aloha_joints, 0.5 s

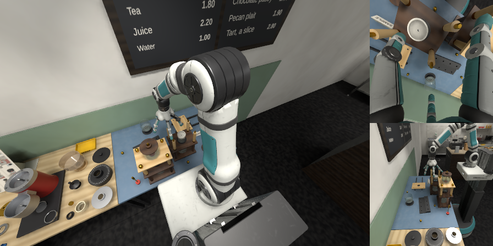R joints -7 13 120 0 47 -58, 496 54 337, -1 0 -100, 42 91 0, 158, tips 0 -89 147, 110 -36 132, 52 73 147, -52 72 147, -113 -37 129. Torso joints 852. Base. Head -25 52. Camera 10 156 972, 56 -26 -79, -42 -91 0
[-0.121, 0.223, 2.094, 0.000, 0.828, -1.020, 1.00, 0.000, -0.089, 0.147, 0.110, -0.036, 0.132, 0.052, 0.073, 0.147, -0.052, 0.072, 0.147, -0.113, -0.037, 0.129, 0.852, 0.000, 0.000, 0.000, -0.436, 0.907]

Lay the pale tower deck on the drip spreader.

[-0.054, 0.316, 1.983, 0.008, 0.844, -1.143, 0.82, 0.000, -0.072, 0.146, 0.113, -0.037, 0.129, 0.041, 0.058, 0.146, -0.041, 0.058, 0.146, -0.112, -0.037, 0.129, 0.852, 0.000, 0.000, 0.000, -0.436, 0.907]
